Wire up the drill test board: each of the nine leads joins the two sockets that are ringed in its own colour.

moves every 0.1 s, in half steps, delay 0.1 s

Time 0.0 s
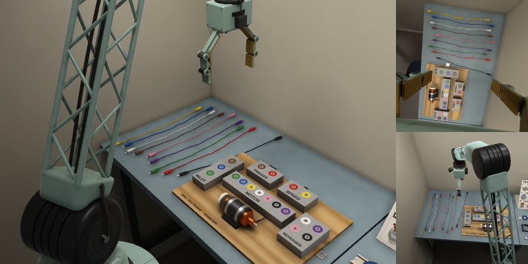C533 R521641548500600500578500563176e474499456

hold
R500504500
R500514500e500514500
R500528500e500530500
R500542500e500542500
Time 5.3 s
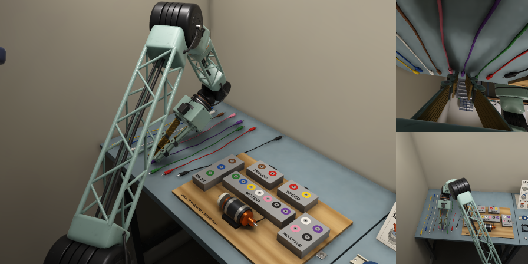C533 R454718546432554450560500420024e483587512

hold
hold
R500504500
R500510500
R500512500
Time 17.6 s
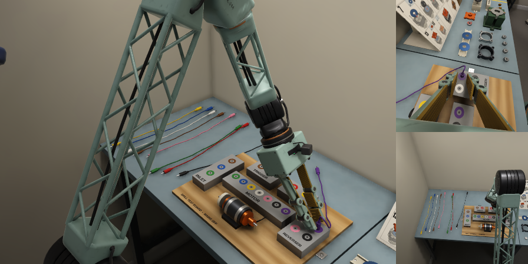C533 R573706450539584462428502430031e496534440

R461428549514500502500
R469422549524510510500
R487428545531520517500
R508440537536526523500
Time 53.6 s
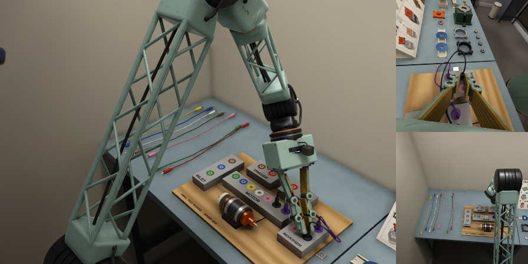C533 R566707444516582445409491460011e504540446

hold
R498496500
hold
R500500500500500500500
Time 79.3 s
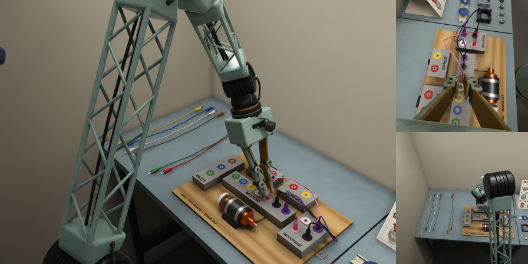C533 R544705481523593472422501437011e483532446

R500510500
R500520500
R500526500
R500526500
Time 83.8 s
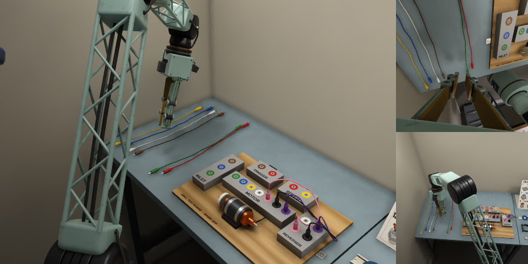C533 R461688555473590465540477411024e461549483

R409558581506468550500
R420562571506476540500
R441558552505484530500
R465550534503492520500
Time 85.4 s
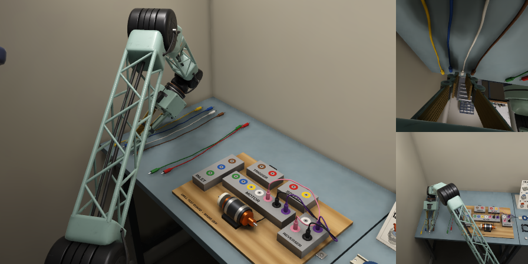C533 R430717565435556448563501423024e466592520

R498508498498500500500
hold
hold
R500500498500500500476
hold
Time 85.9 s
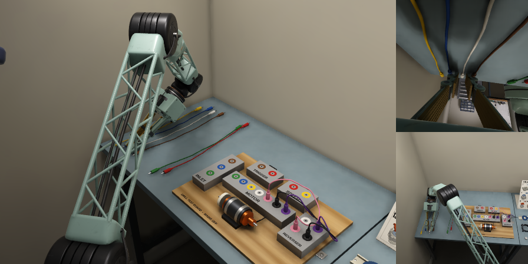C533 R430719565435554447563500423024e466596522

hold
hold
hold
hold
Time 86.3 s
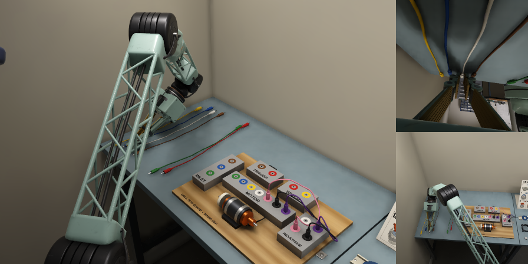C533 R430719565435554447563500423011e466596522

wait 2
R503488504
R509472507502500500500
R525450520505500495500
R542432538508500489500
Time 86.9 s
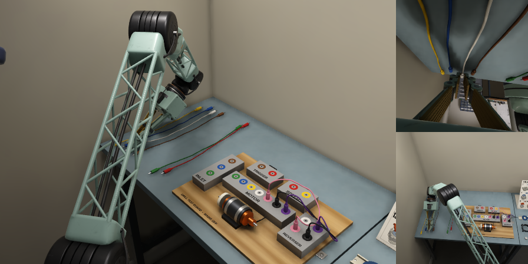C533 R431715566435555447563500423011e466595521

R566418560515500479500
R585412578524500472500
R603408589533500462500
R610406596538500456500
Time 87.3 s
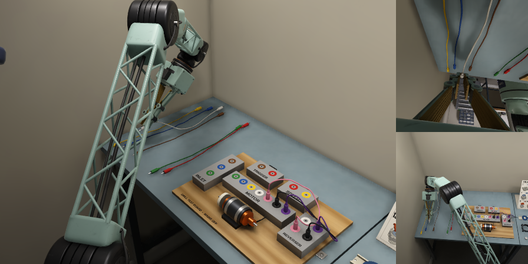C533 R446698579445571455563500423011e468586515

R613406598543500449500
R610408596546500444500
R610408592549500440500
R610406592551500437500
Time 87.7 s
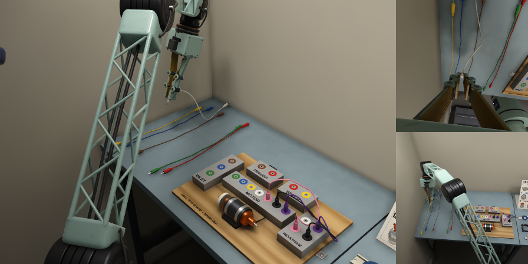C533 R469679598474594479563500422011e466573506

R605398589551500437500
R598390582550500442500
R582382568544500447500
R565384555539500451500
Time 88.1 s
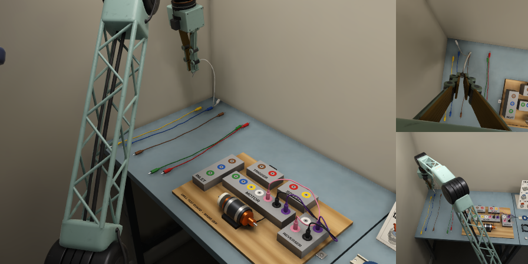C533 R491658616512599510563500422011e459558494

R545396540534502458500
R528416526527502467500
R510444513517500477500
R503470504510502486500
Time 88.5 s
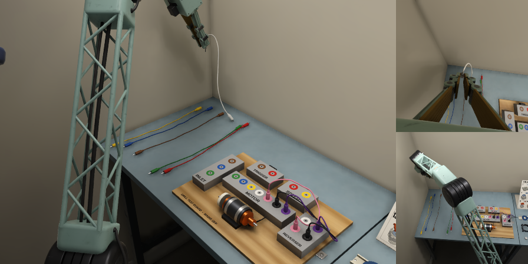C533 R500638623535589529562501422011e452548484

R498490500
R498496500
hold
hold
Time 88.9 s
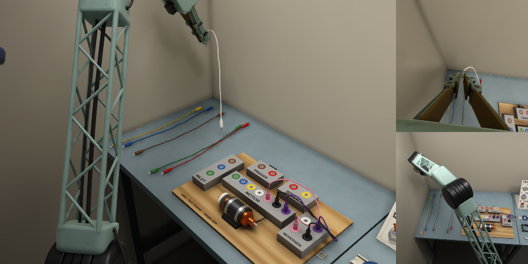C533 R499635623539586531562500421011e450545481

hold
hold
R504484497502502498500
R509464493501506496500
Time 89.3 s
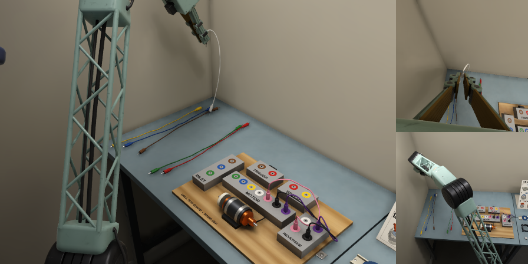C533 R500635623539587531561500421011e450545481

R516440483502508498500
R525434478500510498500
R536450470500510498500
R543476465502510498500
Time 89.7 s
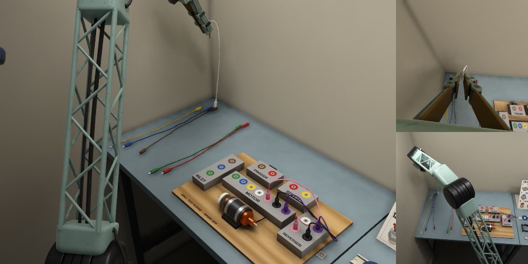C533 R504623619542586530557500418011e450543478

R554496457502512498500
R563498448500514498500
R571500438498516500500
R578500427498516500500
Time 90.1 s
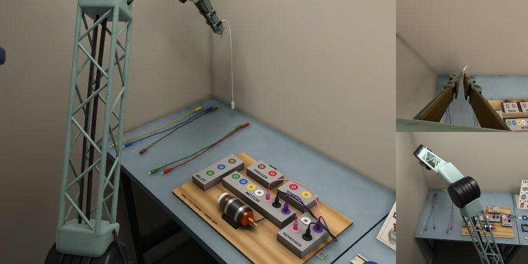C533 R515622610546585527550501413011e453539472

R584500418500516498500
R589498407500518498500
R591498399498520498500
R593500394498522500500
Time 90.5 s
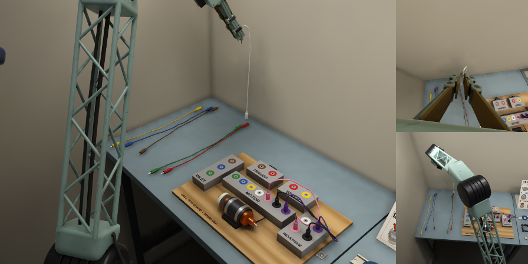C533 R533622592549584522539502408011e458534462

R592504392498522500500
R592508390498522498500
R592518390498522498500
R590528391498524498500
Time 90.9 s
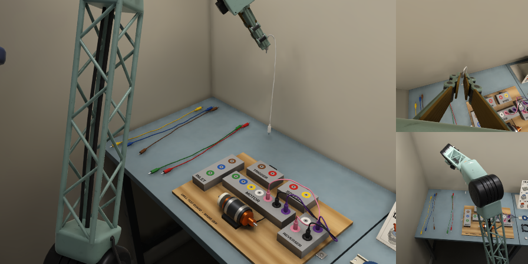C533 R552623569551584516526502403011e463529450

R590538391498526498500
R590546389498526498500
R585558385498526498500
R576568381498526498500
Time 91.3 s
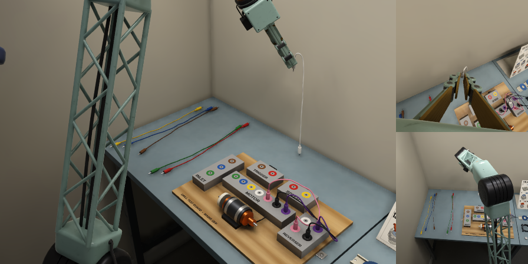C533 R571631546553584507509503400011e469526442

R558578367498528498500
R539586350498532498500
R514592332498540498500
R494596321496546499500
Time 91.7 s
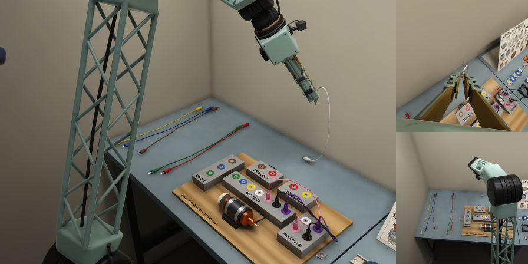C533 R582648516555584497488504401011e473525435

R474600322494550499500
R461600330494552501500
R454598347494554501500
R450600364494552503500
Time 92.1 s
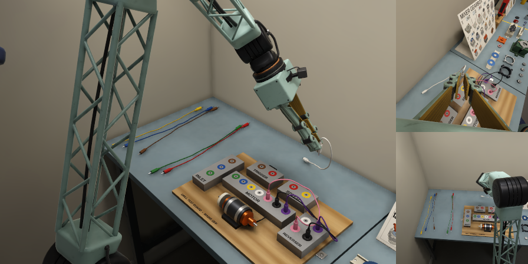C533 R576669480552583479456505410011e474523428

R457600393494546503500
R465596420494538503500
R476586453494528503500
R486572478496518503500
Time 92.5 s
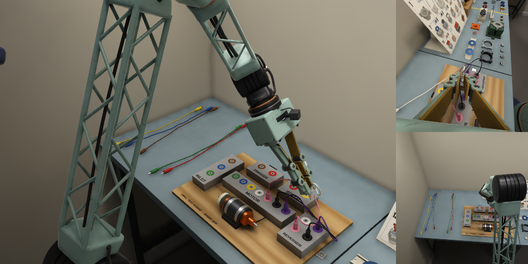C533 R568689459543582463432504427011e481526433

R493550493
R498530498
R498512500502500500500
hold
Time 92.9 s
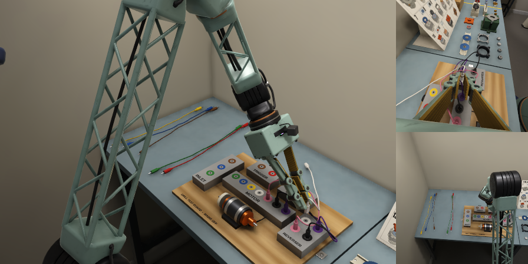C533 R566698458541582460428502431011e488531441

hold
hold
hold
hold
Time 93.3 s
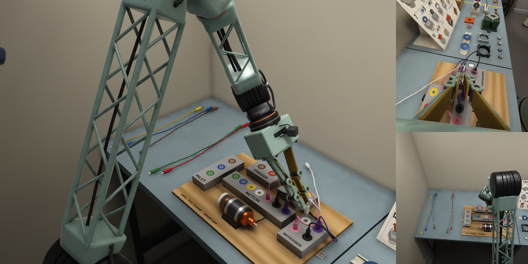C533 R566698458541582460428503431011e488531441

hold
R502516498
R502530498
R502534500
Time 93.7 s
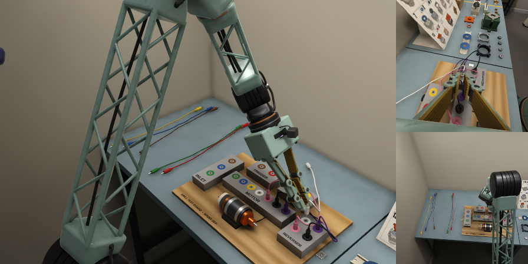C533 R567700458541582460428503431011e488532442

R500524500
R500514500
hold
hold
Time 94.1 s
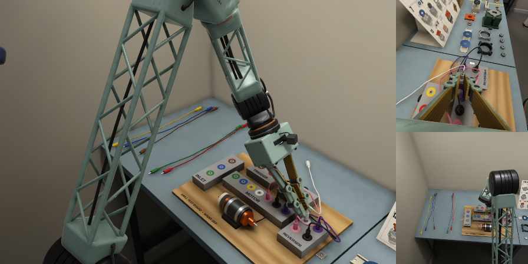C533 R567704458541582460428503431011e491534445

R500512500
R500520500
R500526500
R500526500
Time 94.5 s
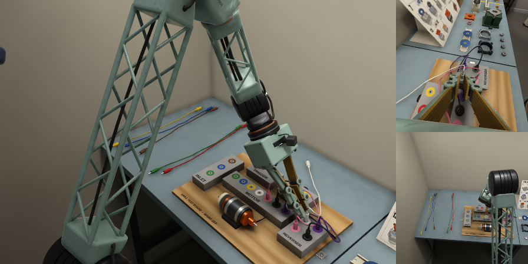C533 R567706458542581460428503431011e492535446

R500526500
hold
hold
R500508498
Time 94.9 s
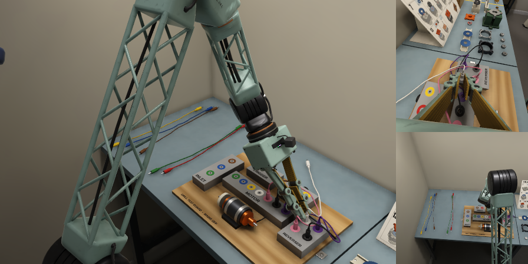C533 R567707458543581459428503431011e493536448

R500498498
R500496498
hold
hold
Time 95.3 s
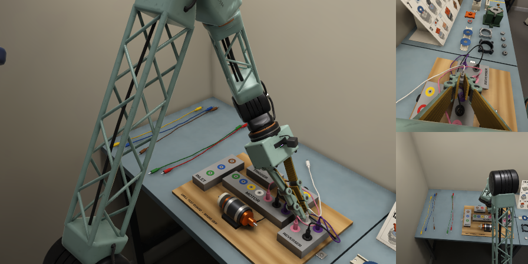C533 R567707458541583461428503431011e492535446

R500500500500500500500
hold
hold
hold
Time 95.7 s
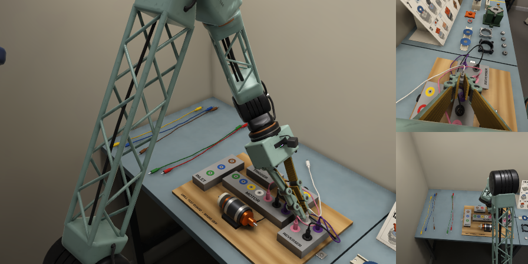C533 R567707458541583461428503431011e492535445

R500500500500500500519
hold
hold
hold
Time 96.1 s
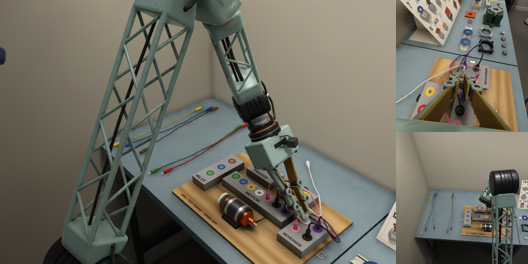C533 R567707458541583461428503431018e492535445

hold
hold
R495494505
R482478517500496498500
R470456531506494497500
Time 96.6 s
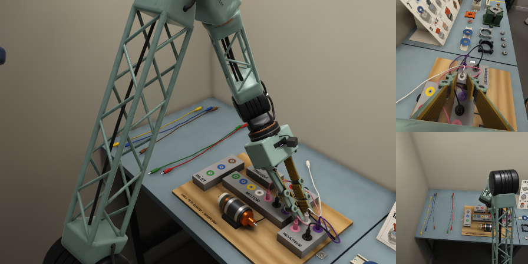C533 R566706458541583461428503431031e492535445

R461432547514496500500
R464420552521504505500
R480420554531516515500
R504432550538526524500
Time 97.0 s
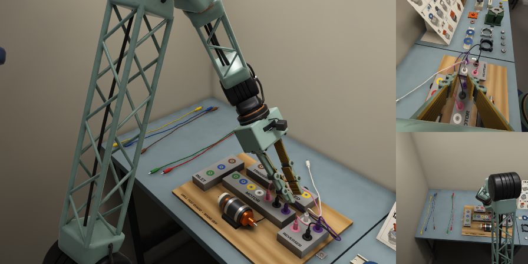C533 R559694467542585469429510430031e480527437

R523446545541528528500
R535460543543528528500
R545474540543526528500
R550486537545524527500
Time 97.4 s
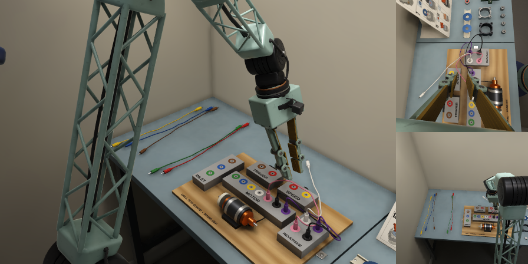C533 R562682476522597487415513448031e479523424

R552498534544524525500
R549504531546524523500
R547510531546522519500
R548516533545522517500
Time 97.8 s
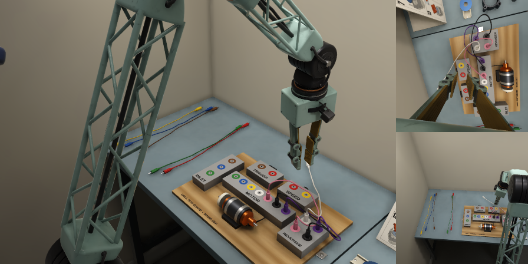C533 R572680483504599514406509467031e490525419

R546520535545522513500
R542528538544522511500
R537534541542522510500
R535542543538522508500
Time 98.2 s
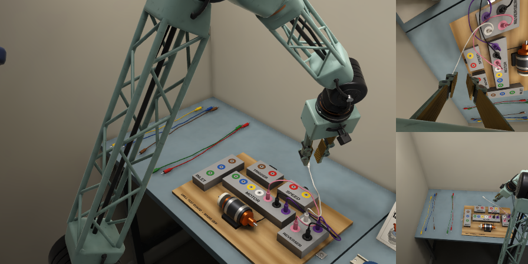C533 R581684491498590543401505484031e503530416

R531552544531520505500
R526554538525518504500
R516554526517514503500
R510540513510510502500
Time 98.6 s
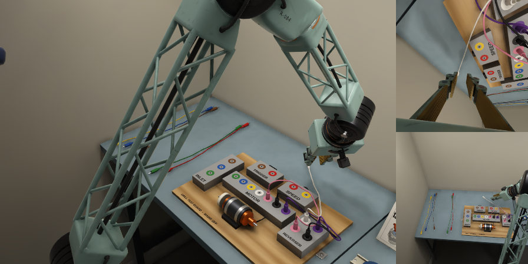C533 R587694500500579561400501498031e516537418

R503522504
R502508500
hold
hold
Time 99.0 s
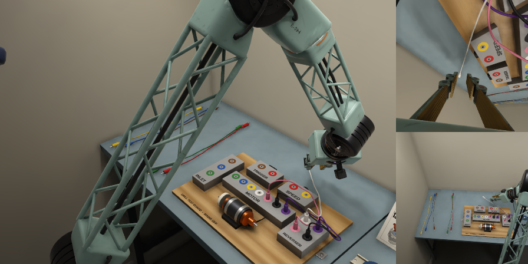C533 R588700501502577564400500503031e521540419

hold
R503508520506498501500
R505518542512498502500
R505530560523502503500
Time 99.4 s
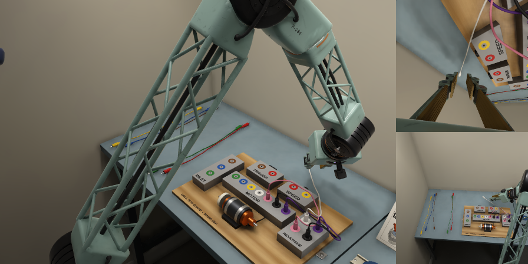C533 R588700504501575566400500502031e522541420

R504534566531506501500
R507542570534508497500
R507548570532510495500
R505552560523508494500
